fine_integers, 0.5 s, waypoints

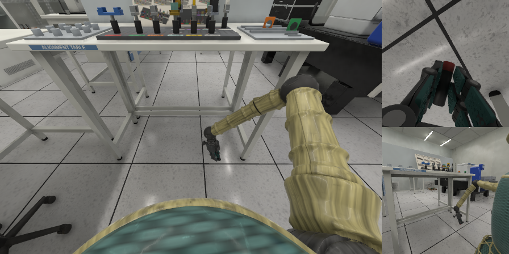R 622 -253 131, -22 -23 -95, 60 -80 5, 21. Base. Camera 131 -10 969, 70 -8 -71, -12 -99 0
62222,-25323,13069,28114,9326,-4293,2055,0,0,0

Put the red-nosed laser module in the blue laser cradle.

50604,-25343,16045,29503,10208,-509,0,-14,3,0
